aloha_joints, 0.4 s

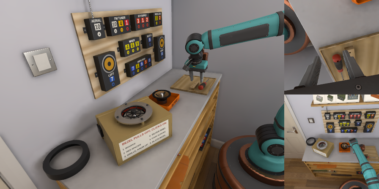R joints -2 -16 118 -16 83 107, 478 -48 940, -7 -28 -96, 98 -22 -1, 46. Camera 377 824 1301, 43 -78 -46, -90 -43 -10
[-0.034, -0.271, 2.052, -0.282, 1.443, 1.870, 0.42]

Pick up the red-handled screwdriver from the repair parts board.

[0.098, -0.298, 2.103, -0.354, 1.374, 1.715, 0.42]
